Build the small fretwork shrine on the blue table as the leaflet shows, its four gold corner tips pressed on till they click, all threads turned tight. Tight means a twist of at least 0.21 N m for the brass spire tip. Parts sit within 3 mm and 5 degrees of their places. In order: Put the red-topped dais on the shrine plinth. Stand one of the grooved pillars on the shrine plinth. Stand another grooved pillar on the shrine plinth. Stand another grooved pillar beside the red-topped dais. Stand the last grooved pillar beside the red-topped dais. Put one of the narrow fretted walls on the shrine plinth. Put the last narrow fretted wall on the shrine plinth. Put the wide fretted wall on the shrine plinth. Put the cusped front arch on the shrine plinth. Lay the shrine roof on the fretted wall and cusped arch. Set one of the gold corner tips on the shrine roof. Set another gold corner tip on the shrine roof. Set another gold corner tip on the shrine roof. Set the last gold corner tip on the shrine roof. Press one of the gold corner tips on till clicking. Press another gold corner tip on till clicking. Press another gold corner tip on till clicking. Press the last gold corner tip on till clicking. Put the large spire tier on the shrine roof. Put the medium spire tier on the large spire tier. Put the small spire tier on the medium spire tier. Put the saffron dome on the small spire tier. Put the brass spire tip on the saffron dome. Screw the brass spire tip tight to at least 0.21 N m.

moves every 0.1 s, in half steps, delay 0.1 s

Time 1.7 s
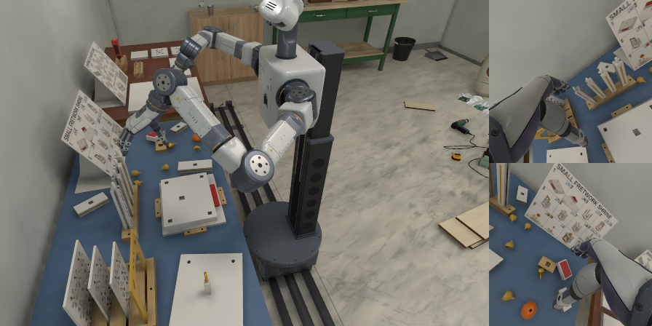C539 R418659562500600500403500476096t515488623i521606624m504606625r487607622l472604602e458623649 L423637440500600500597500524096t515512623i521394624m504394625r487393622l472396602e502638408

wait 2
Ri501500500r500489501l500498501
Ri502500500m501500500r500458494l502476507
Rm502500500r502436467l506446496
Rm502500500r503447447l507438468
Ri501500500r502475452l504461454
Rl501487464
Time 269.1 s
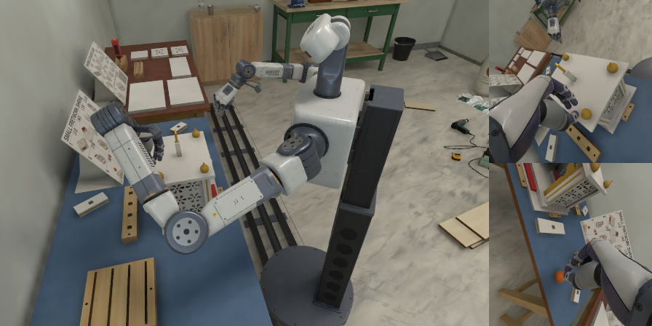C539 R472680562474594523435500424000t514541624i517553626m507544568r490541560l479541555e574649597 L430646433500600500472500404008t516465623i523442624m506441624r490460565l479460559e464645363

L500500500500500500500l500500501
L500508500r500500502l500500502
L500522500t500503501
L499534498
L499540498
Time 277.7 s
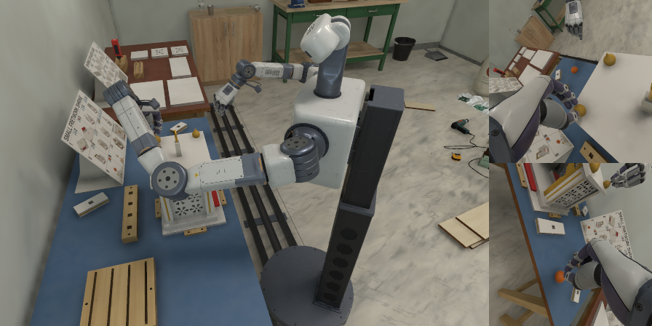C539 R472680562473594523435500424000t514541624i517553626m507544568r490541560l479541555e574649597 L417655484500600500472500404008t515464625i524441626m506442626r490460566l479461559e450643404

L500526500t500499500i500501500m500501500
L500528500t500499500m500500501
L499532498t500495498i500501499m500501499
Lt501493498i500503499m500502499r500500497l500500497
Li500502499l501500497
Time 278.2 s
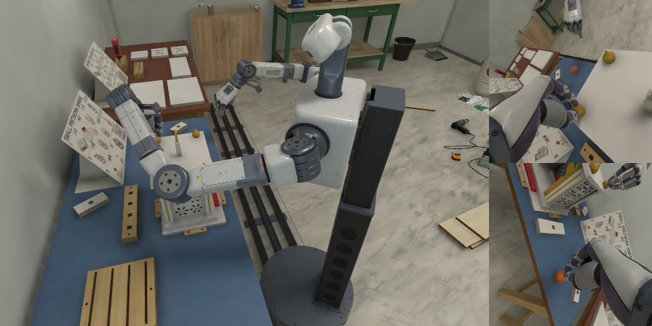C539 R473680562473594523435500424000t514541624i517553626m507544568r490541560l479541555e574648597 L417657485499600501472501404005t515464624i524443625m506443624r490460566l479461559e450645404

hold
Li499502499r500500497l501499498
L497526497t500495498m500502500r500500498
L497514497t500498500i500501500m500501500r500499500l499500500
L495498497t500501500i500499500m500499500r500500502l500501501
L496470499t500503500i500497500m500497500
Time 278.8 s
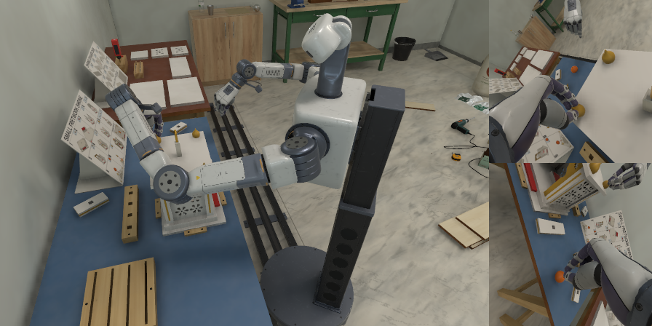C539 R472680562473594523435500424000t514541624i517553626m507544568r490541560l479541555e574649597 L417657484499600501472501404005t515463624i524443625m506443624r491460561l479460555e450645404

L500444500499498498500t500501500i500499500m500499500
L507430502500484500500t500508500i500493500m500493500r500500501l500500501
L509436503499470498500t500519500i500481500m500481501r500500502l500500502
L512454507499462498500t500530500i500472500m500471501e499478482
L517476509499460498500t500529500i500472500m500474501r499500502l500500502
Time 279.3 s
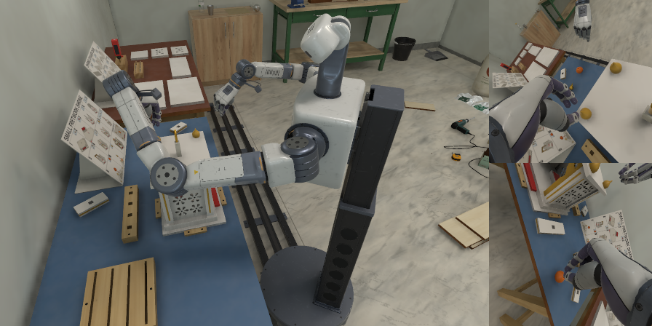C539 R472680562473594523435500424000t514541624i517553626m507544568r490541560l479541555e574649597 L417645484500600500482500402021t515471624i524435625m506434624r491460564l479461557e449639405

L524498512499458498500i500481500m500482500
L529512514499458498500
L534526515499458498500
L534534517501458498500
L536540516501458498500
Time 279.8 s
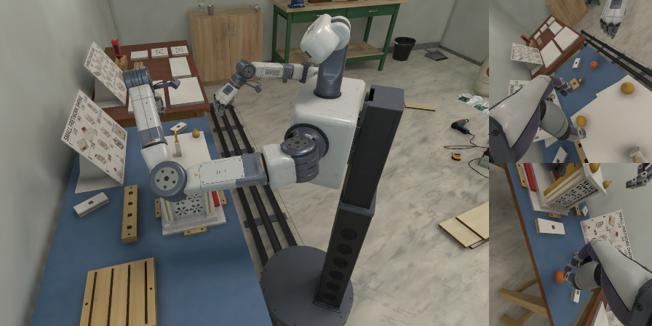C539 R472680562473594523435500424000t514541624i517553626m507544568r490541560l479541555e574649597 L424645488502600500518499402078t515500624i524406625m506406625r490460566l478461559e450640399

L536540516501460498500
L531536514500466500500
L522524512500476500500
L512514507500488500500
hold
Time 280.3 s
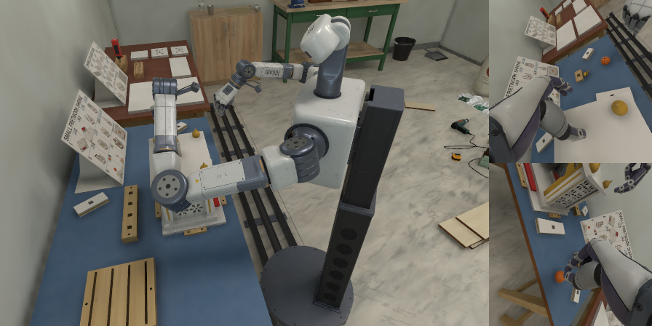C539 R472680562474594523435500424000t514541624i517553626m507544568r490541560l479541555e574649597 L431653491503600501548500412079t515500624i524406625m506406625r490460566l478461559e451645397

hold
hold
R500496500 L500496500
R500484500e500484500 L500484500e499482498
R500466500e500466500 L500466500e499464498
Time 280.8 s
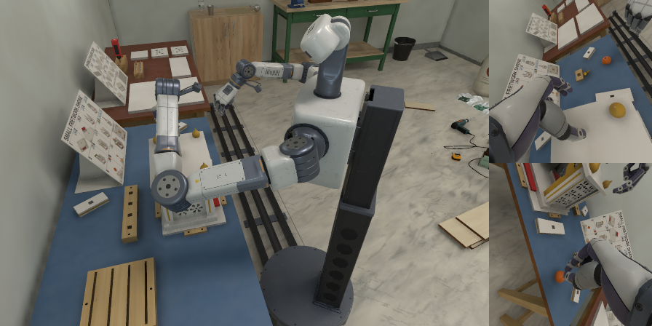C539 R472680562474594523435500424000t514541624i517553626m507544568r490541560l479541555e574649597 L432654492503600502549500413079t515500624i524406625m506406625r490460566l478461559e451645397

R500452500e500454500 L499450498e500452500
R502444499e498452501 L502444499e499448502
R500450500e498454501 L500450500e499452502
R500458500e500458500 L500458500e500458500
R500460500e500458500 L500460500e500460500
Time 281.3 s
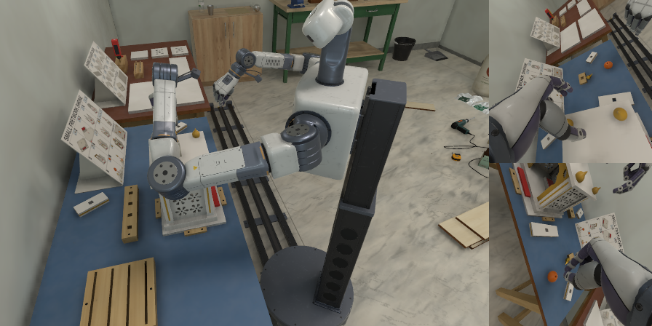C539 R472668562474594523435500424000t514541624i517553626m507544568r490541560l479541555e574638597 L432641492503600502549500413079t515500624i524406625m506406625r490460566l478461559e451634398

R500460500e500460500 L500460500e500460500
R500468500e502462499 L500470500e501466498
Re502476499 L500486500e503480497
hold
hold
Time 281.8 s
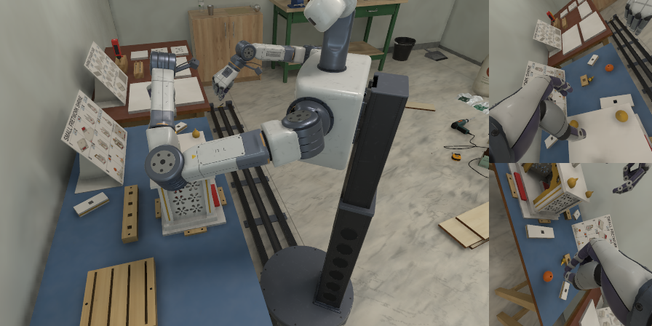C539 R472660562474594523435500424000t514541624i517553626m507544568r490541560l479541555e574629597 L432634492503600501549500413079t515500624i524406625m506406625r490460566l478461559e451625397

hold
hold
hold
B501499502
B504496507
B507491514
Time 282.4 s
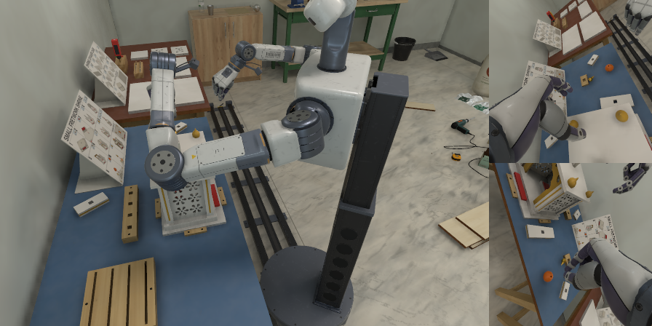C539 R472660562473594523435500424000t514541624i517553626m507544568r490541560l479541555e574629597 L432634491503600502549500413079t515500624i524406625m506406625r490460566l478461559e451625397

B509486522
B513482529
B516477535
B518471541
B521466548
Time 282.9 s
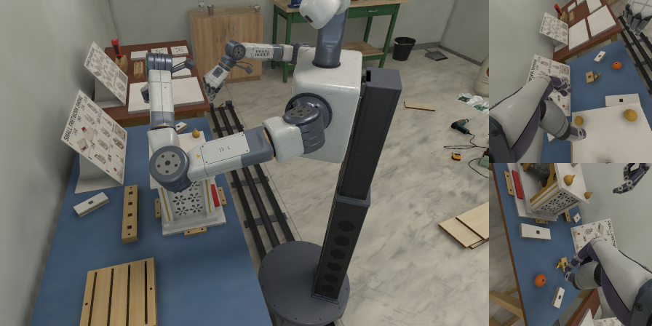C539 R460660562472594520442500418000t514541624i517553626m507544568r490541560l479541555e559629606 L427634488503600502557500418079t515500624i524406625m506406625r490460566l478461559e454625396

B522461554
B522455558
B523450562
B523445566
B521440570
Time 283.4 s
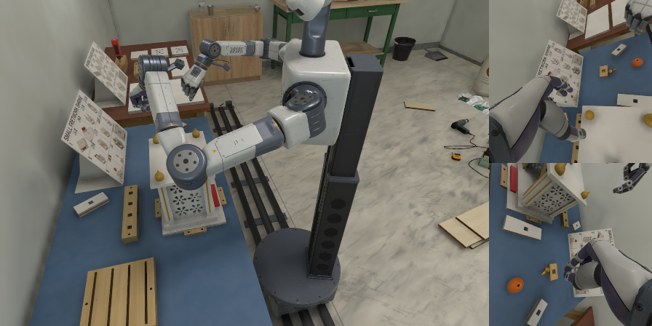C539 R436660562468594514460500408000t514541624i517553626m507544568r490541560l479541555e524629625 L419634483502600503572500431079t515500624i524406625m506406625r490460566l478461559e464625399

B518435574
B515432575
B513429577
B509427578
B504427578
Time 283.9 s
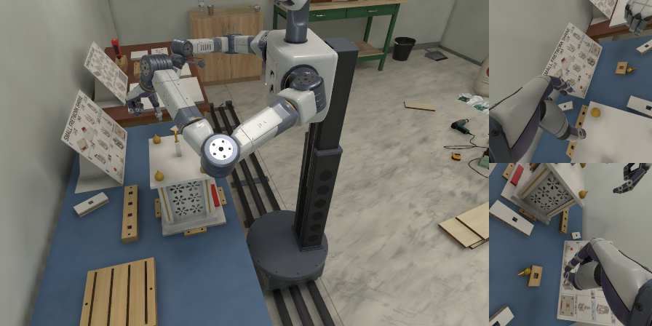C539 R412660561466594505487500401000t514541624i517553626m507544568r490541560l479541555e479629645 L417634480501600503589500454079t515500624i524406625m506406625r490460566l478461559e484625411

B500427578
B496430576
B492432574
B488436571
B485440569
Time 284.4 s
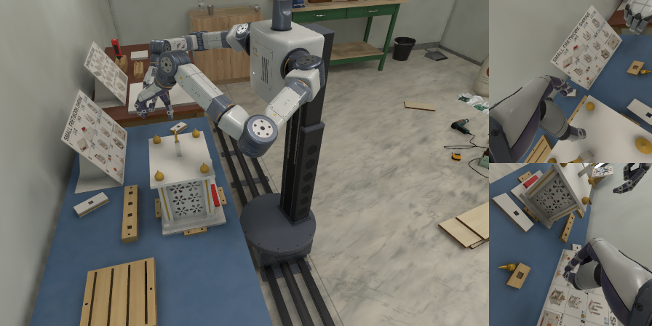C539 R398661557466594495516500401000t514541624i517553626m507544568r490541560l479541555e438629657 L425634481501600503598500481079t515500624i524406625m506406625r490460566l478461559e509625433

B484446564
B483451560
B483456555
B483461550
B483467544
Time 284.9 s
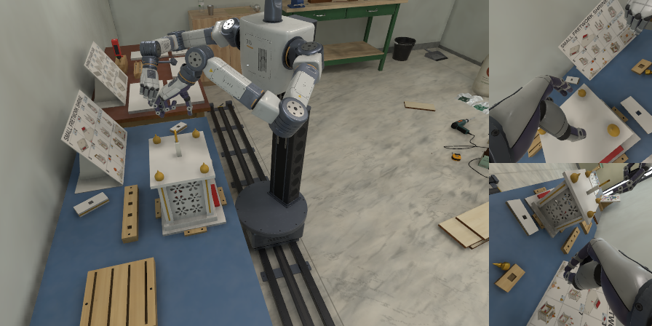C539 R396661552468594487539500408000t514541624i517553626m507544568r490541560l479541555e411629658 L440634484500600503600500504079t515500624i524406625m506406625r490460566l478461559e533625458

B485474538
B487479532
B490484525
B493488518
B495494510
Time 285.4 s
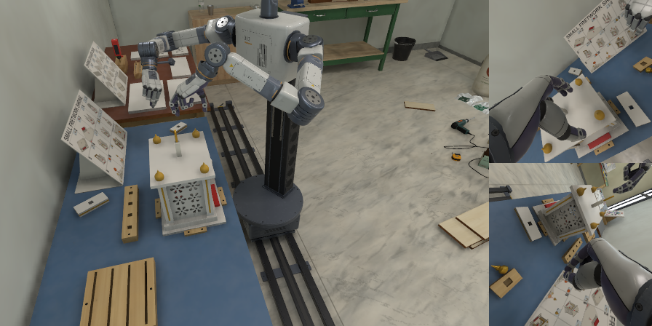C539 R399660548470594482551500414000t514541624i517553626m507544568r490541560l479541555e399629656 L452634488499600503598500518079t515500624i524406625m506406625r490460566l478461559e547625475

hold
hold
hold
hold
hold
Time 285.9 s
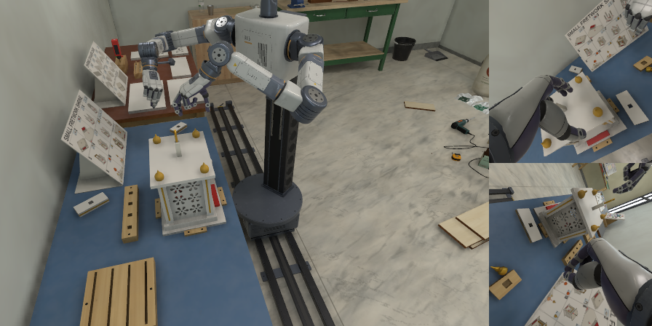C539 R400660548470594482552500415000t514541624i517553626m507544568r490541560l479541555e398629656 L454634488499600503598500520079t515500624i524406625m506406625r490460566l478461559e549625477

hold
hold
hold
hold
hold
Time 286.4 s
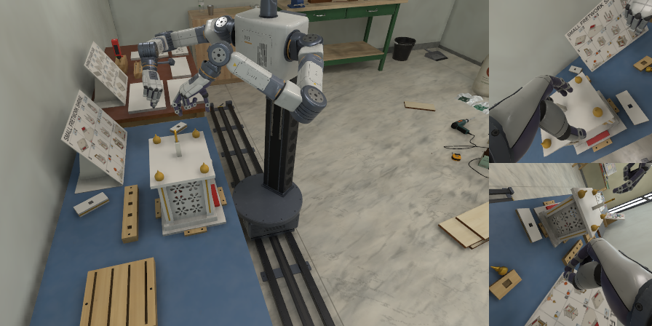C539 R399660548470594482552500415000t514541624i517553626m507544568r490541560l479541555e398629656 L454634488499600503598500520079t515500624i524406625m506406625r490460566l478461559e549625477

hold
L510504518500492500500
L520508537500484500500
L531516556501474502500
L538522569503466501500
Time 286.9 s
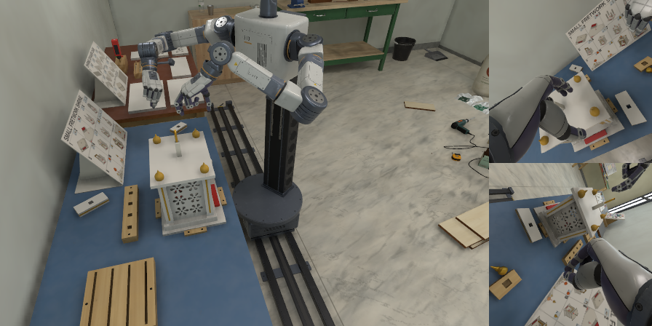C539 R399661548470594482552500415000t514541624i517553626m507544568r490541560l479541555e398629656 L455635491499600503597500525079t515500624i524406625m506406625r490460566l478461559e550626477

L537530572503462501500
L531534566502462499500
R500500500 L525542561502462499500
L520546554502462499500
L516550547501462502500e471514510
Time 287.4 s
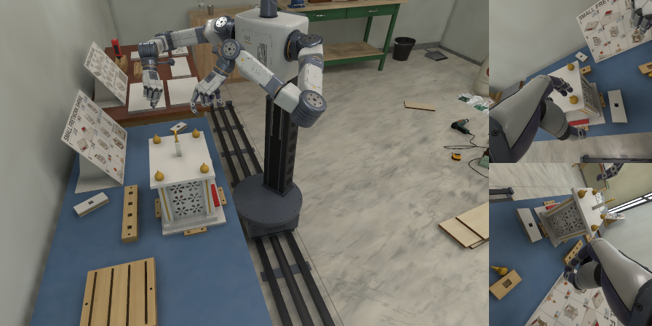C539 R399661548470594482552500415000t514541624i517553626m507544568r490541560l479541555e398629656 L464643508497600504584500554079t515500624i524406625m506406625r490460566l478461559e549630478

L509554542501462502500e471502508
L505558535503462501500e471486503
L499564530503462501500e466482504
L493570522500462500500e462482504
L490574517500462500500e458488509
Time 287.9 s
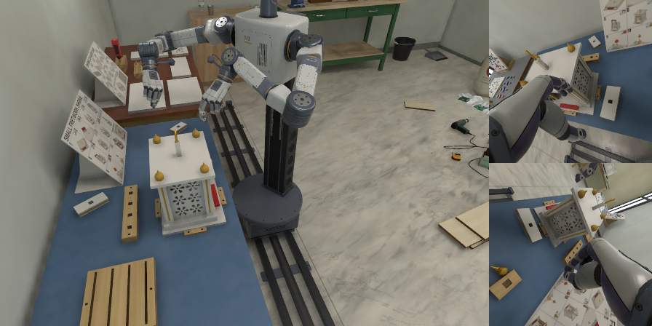C539 R400661548470594482552500415000t514541624i517553626m507544568r490541560l479541555e398629656 L466657518494600504562500578079t515500624i524406625m506406625r490460566l478461559e542630479

L485578510501462502500e457490512
L479582505501462502500e454496517
L476586500501462502500e454510522
L472590498501462502500e458530527
L469592494501462502500e462548533
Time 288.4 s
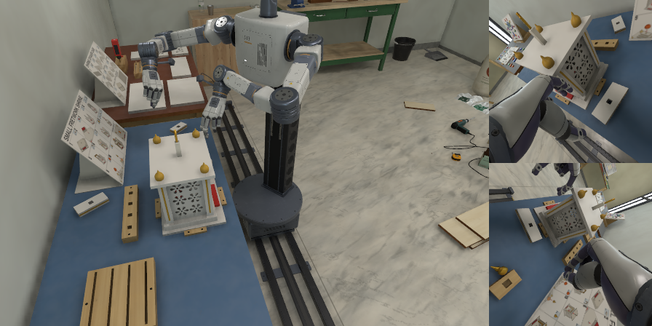C539 R399660548470594482552500415000t514541624i517553626m507544568r490541560l479541555e398629656 L461677520492600502533500595079t515500624i524406625m506406625r490460566l478461559e531629483

L468592493499462503500e466558538
L471590493499462503500e469558540
L472588495499464503500
L475574495499470503500
L482556495498478501500
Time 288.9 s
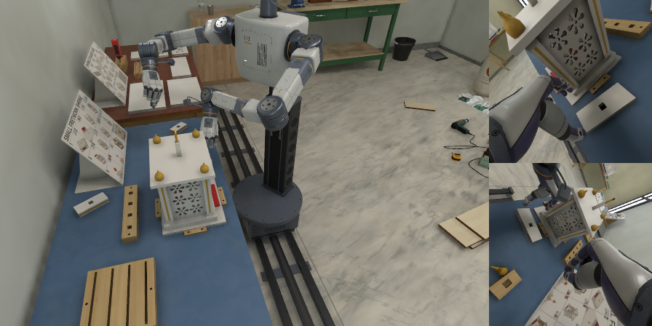C539 R399660548470594482552500415000t514541624i517553626m507544568r490541560l479541555e398629656 L454700519490600500500500600079t515500624i524406625m506406625r490460566l478461559e522643493

L491528497500488500500
L497510499
hold
hold
hold
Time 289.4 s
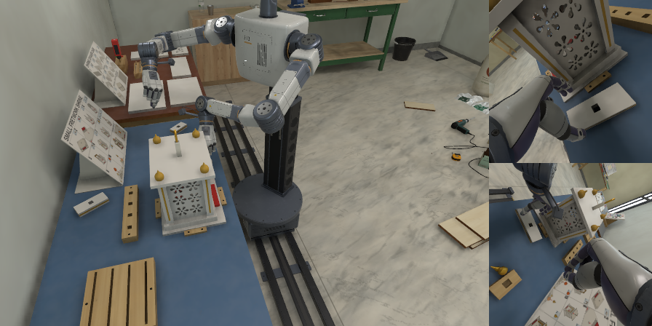C539 R399660548470594482552500415000t514541624i517553626m507544568r490541560l479541555e398629656 L451708518490599499490500599079t515500624i524406625m506406625r490460566l478461559e520647497

hold
hold
L499500498
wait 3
L491512501t500496500i500501500m500502500
L485528503t500489501i500504501m500505501r500500499l501500499
L482546502500498500500t500495500i500502500m500503500r501500500l501500500e486514519
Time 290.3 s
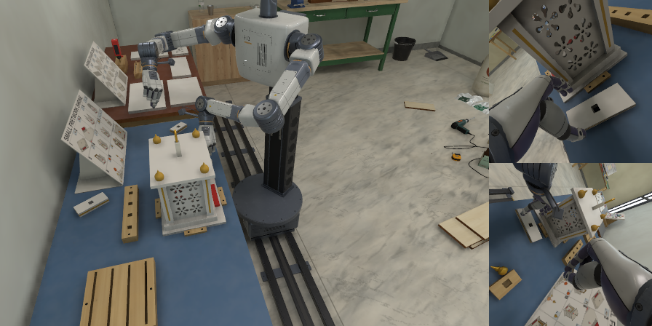C539 R399660548470594482552500415000t514541624i517553626m507544568r490541560l479541555e398629656 L450709518490599499490500599078t515500624i524406625m506406625r490460566l478461559e520648497

L484554501t500490500i500506500m500506500r500499498l500500498
L488548501i500508500m500509500r500500501l500500501
L494536502t500497500i500510500m500511500
L499518498499500503500t500502500i500509500m500505500
Li500503500m500499500
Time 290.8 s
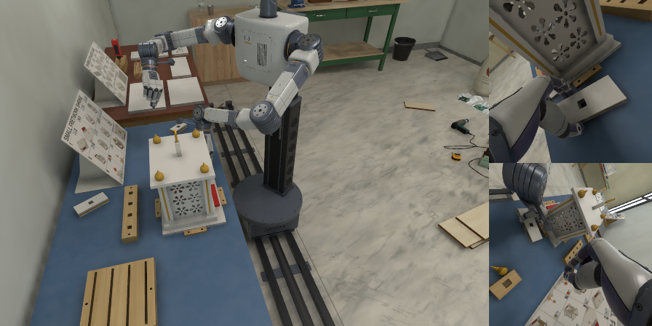C539 R399661548470594482552500415000t514541624i517553626m507544568r490541560l479541555e398629656 L447720518490599499489500599057t515488624i524416626m506417625r490460566l479461559e517652502

Lt500497500m500501500
Lt501488499i500503499m500506499r500500498l500500498
Lt501479498i499508499m500510498r500500497l501500497
Lt501478497i499510499m500511498
Lt501477497i499512499m500512498r500500497l501499497
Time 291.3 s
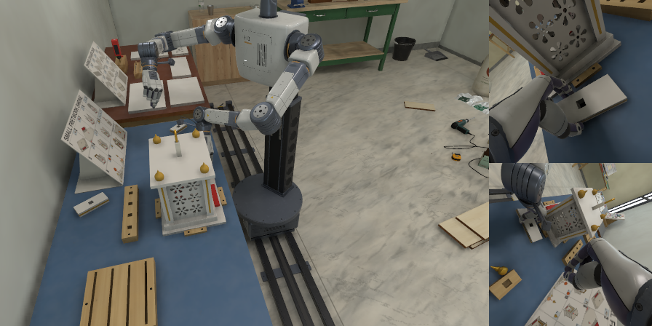C539 R399661548470594482552500415000t514541624i517553626m507544568r490541560l479541555e398629656 L447721518489599499489500599054t515488624i524419625m506419625r490460564l479461558e518652502

Lr500500497
Ll500500498
Lr500500497l500500498
hold
Lt501477496r500499497l500499498
hold
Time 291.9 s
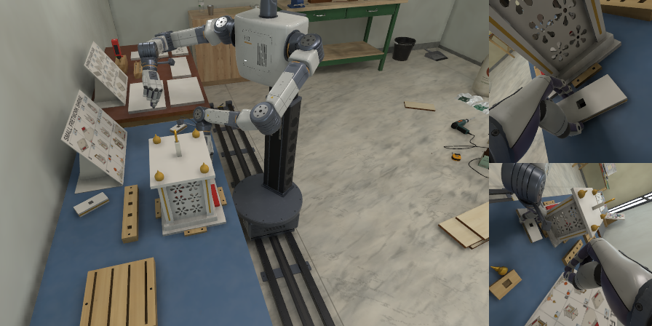C539 R399661548470594482552500415000t514541624i517553626m507544568r490541560l479541555e398629656 L447721518489599499489500599053t515488625i524420626m506420625r490460559l479460554e518652502

L498494501
L498482501r500499498l500499498
L507458503500506500500
L519426504500514500500e514462464
L531404506500524500500r499499499e522448451
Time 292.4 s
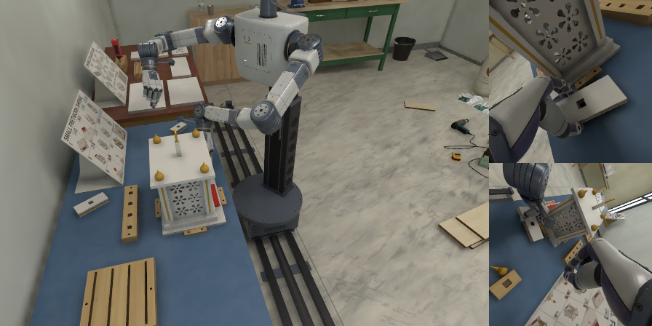C539 R399661548470594482552500415000t514541624i517553626m507544568r490541560l479541555e398629656 L448715519489599499491500600052t515487625i524420626m506420625r490459556l478459551e518651501

L535396508500528500500e526442450
L537394508500528500500e529444454
L535392508500528500500e527438457
L535392505501530497500e523412455
L532392500501530497500e524388454
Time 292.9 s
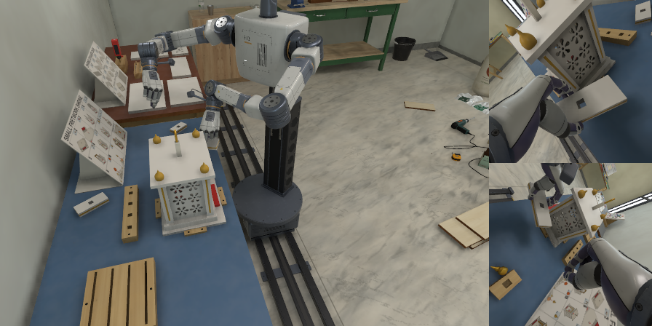C539 R399661548470594482552500415000t514541624i517553626m507544568r490541560l479541555e398629656 L456689521489599501515501599052t515487625i524420626m506420625r490458556l478459551e525637489

L529390492500532500500e532382461
L522392482500534500500e550398463
L514394471502536499500
L508396458502536499500
L499400445500538500500
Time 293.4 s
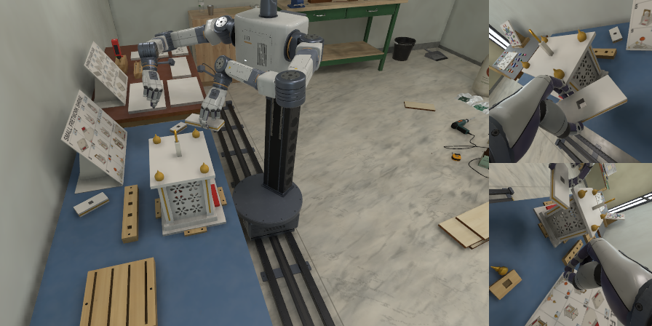C539 R399661548470594482552500415000t514541624i517553626m507544568r490541560l479541555e398629656 L462662517490599504543500590052t515487625i524420626m506420625r490458556l478459551e535612479

L489408435500538500500
L482418425500536500500
L476428419500536500500
L470436411500534500500
L465444407501532502500
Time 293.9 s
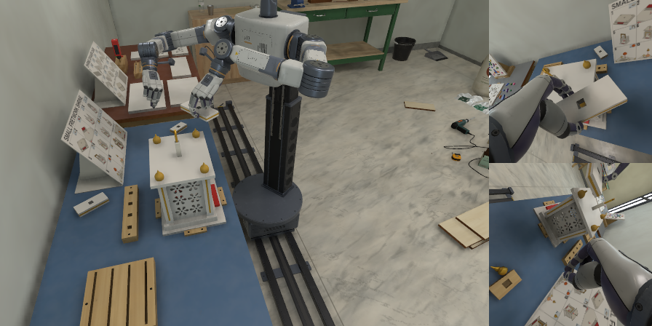C539 R399660548470594482552500415000t514541624i517553626m507544568r490541560l479541555e398629656 L459640499493599507570500572052t515487625i524420626m506420625r490458556l478459551e553602475

L462450405501532502500
L462452405498532501500
L460454406498532501500
L460454406498532501500
L462468405498532501500
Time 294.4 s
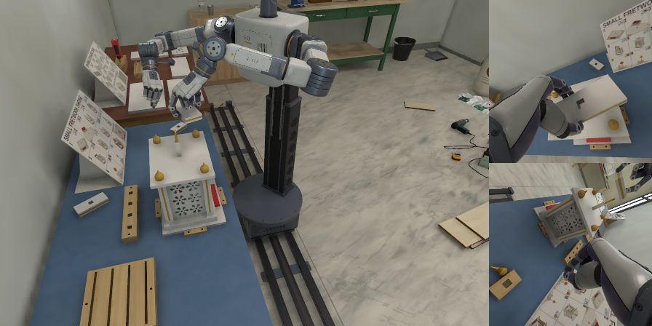C539 R400660548470594482552500415000t514541624i517553626m507544568r490541560l479541555e398629656 L449628475495599510587500550052t515487625i524420626m506420625r490458556l478459551e554601475

L462492410498534501500
L471522430500530500500
L483542458498522501500
L494540485498512501500t503478496m499512497r500499500
L501522497
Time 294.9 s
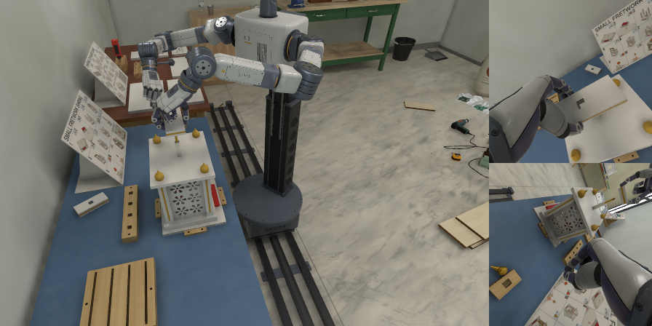C539 R399661548470594482552500415000t514541624i517553626m507544568r490541560l479541555e398629656 L442630458497599510596500527052t515487625i524420626m506420625r490458556l478459551e544604476

hold
hold
L500500500
L500502500501500502500t500477496
L500506500501502502500e502498499
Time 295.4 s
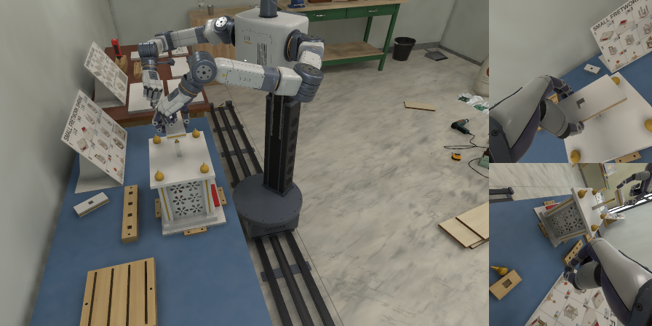C539 R399661548470594482552500415000t514541624i517553626m507544568r490541560l479541555e398629656 L442632458497599510596500527052t516488624i524420626m506420625r490457556l478459551e545606476

L500514500503502501500
L498532501503502501500
L498550501
L500558500
L502552499
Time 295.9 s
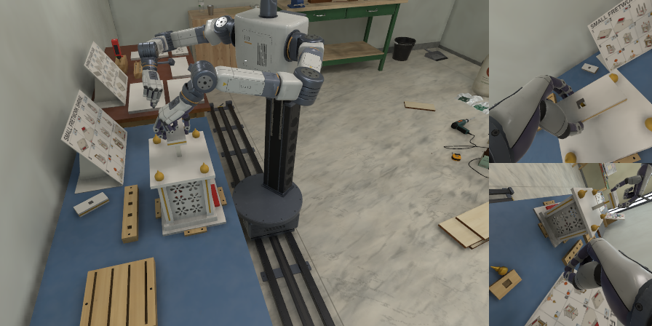C539 R399661548470594482552500415000t514541624i517553626m507544568r490541560l479541555e398629656 L442640458496599512597501525052t516488624i524420626m506420625r490457556l478459551e545608476

L500540500
L500530500
L500538500
L500552500e507516500
L501562502e507520500
